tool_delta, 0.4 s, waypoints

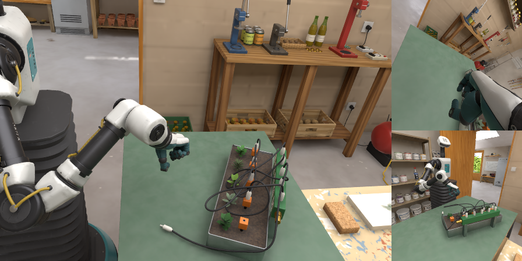R -17 574 697, 17 98 -3, 37 -4 93, 11, tips 18 29 107, 17 66 108, 6 44 74, -10 40 66, -22 39 60. Base. Camera 701, 5 54 84, 100 -9 0

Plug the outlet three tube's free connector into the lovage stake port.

R505416540503548507500t500499500i500500500m500500500r500500499l501500500 B500499500
